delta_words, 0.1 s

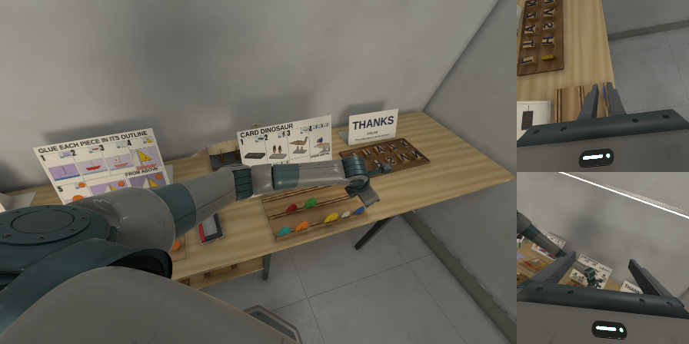R 475 130 60, -53 7 84, 82 -21 54, 128. L 408 654 418, 54 83 16, 28 0 -96, 22. Base. Head 27 49. Camera 776, 0 76 65, 100 0 0

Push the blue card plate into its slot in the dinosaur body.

R right 0 tipaway 0 L left 1 down 3 tipaway 0 B500500500
